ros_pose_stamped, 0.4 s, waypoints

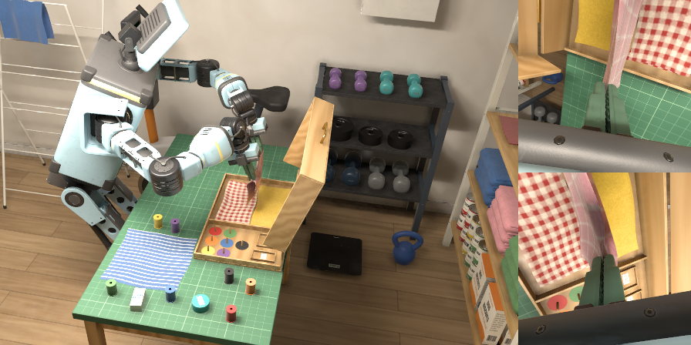R 545 -301 174, 34 -6 -94, 91 -21 35, 2. L 583 -122 175, 34 -7 -94, -91 21 -35, 2. Base. Camera 429 -1855 1280, 7 82 -57, 100 -6 4
right_pose: {position: {x: 0.5453, y: -0.3015, z: 0.1738}, orientation: {x: 0.770, y: 0.613, z: 0.117, w: 0.131}}
right_gripper: {position: 0.0017}
left_pose: {position: {x: 0.5828, y: -0.1223, z: 0.1751}, orientation: {x: -0.612, y: 0.771, z: -0.136, w: 0.114}}
left_gripper: {position: 0.0020}
base: {forward: 0.0000, left: 0.0000, turn_left: 0.000}

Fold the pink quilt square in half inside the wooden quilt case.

right_pose: {position: {x: 0.5376, y: -0.3473, z: 0.1639}, orientation: {x: 0.765, y: 0.606, z: 0.140, w: 0.166}}
right_gripper: {position: 0.0003}
left_pose: {position: {x: 0.5760, y: -0.1672, z: 0.1641}, orientation: {x: -0.607, y: 0.765, z: -0.165, w: 0.139}}
left_gripper: {position: 0.0053}
base: {forward: 0.0000, left: -0.0001, turn_left: 0.000}
